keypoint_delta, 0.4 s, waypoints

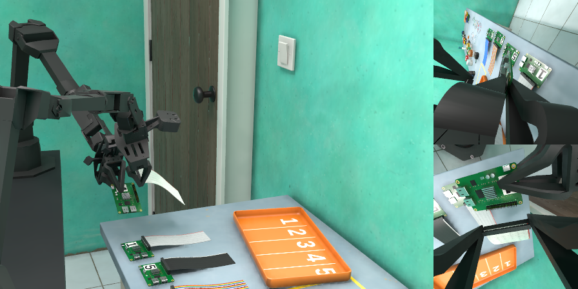R -169 474 1221, 11 92 37, -36 -31 88, 55. L -212 515 1235, 44 51 -74, -28 86 43, 1. Camera 644, 1 31 95, 100 -2 0

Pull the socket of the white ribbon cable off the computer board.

R502496500499496508506503491 L500503501501502501498510504
